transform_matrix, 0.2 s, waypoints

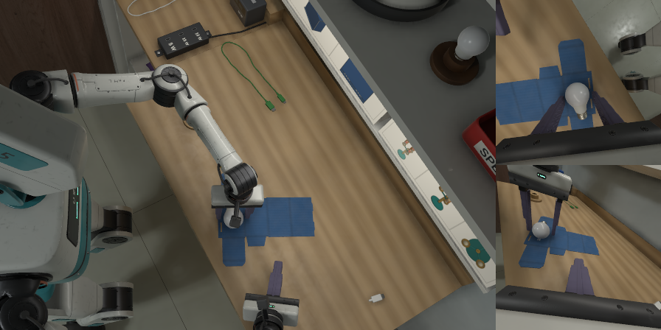R 607 -135 63, 30 79 -53, 95 -22 20, 0. L 506 28 27, 0 -2 -100, -100 4 0, 68. Base. Camera 374 -364 1373, 13 37 -92, 99 -9 10
right matrix: -0.041 0.955 0.295 0.607 0.565 -0.222 0.795 -0.135 0.824 0.200 -0.530 0.063; gripper: 0.000
left matrix: -0.043 -0.999 0.000 0.506 -0.999 0.043 -0.022 0.028 0.022 -0.001 -1.000 0.027; gripper: 0.068
base: 0.000 0.000 0.000

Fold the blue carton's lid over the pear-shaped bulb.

right matrix: -0.041 0.954 0.296 0.607 0.566 -0.222 0.794 -0.135 0.823 0.199 -0.531 0.063
left matrix: -0.050 -0.999 -0.015 0.506 -0.983 0.052 -0.179 0.040 0.179 0.005 -0.984 0.027; gripper: 0.052
